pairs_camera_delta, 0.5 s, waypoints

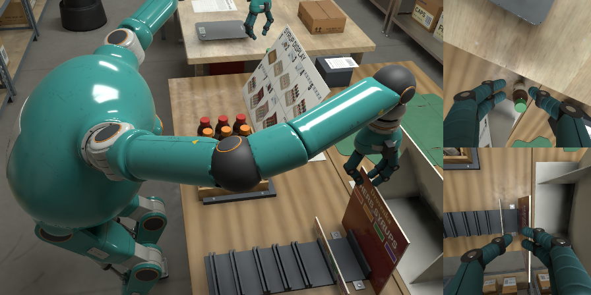R 309 64 831, 7 73 68, 98 -17 8, 14, tips 0 -16 146, 12 15 147, -12 14 147. L 143 -445 1520, -1 75 66, 86 -34 39, 37, tips 0 27 145, 12 -26 147, -12 -26 147. Base. Camera 856, 1 -74 -67

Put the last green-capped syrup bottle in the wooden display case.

R: position x=-3 y=-2 z=-1 rotation rx=+0.0 ry=+0.1 rz=-0.1 grip=+1 thumb thumb_x=+0 thumb_y=+0 thumb_z=+0 index index_x=+0 index_y=+0 index_z=+0 middle middle_x=+0 middle_y=+0 middle_z=+0 | L: position x=-2 y=-1 z=-1 rotation rx=+0.0 ry=+0.1 rz=-0.1 grip=-1 thumb thumb_x=+0 thumb_y=+0 thumb_z=+0 index index_x=+0 index_y=+0 index_z=+0 middle middle_x=+0 middle_y=+0 middle_z=+0 | base forward=+31 left=-7 turn_left=+0.0
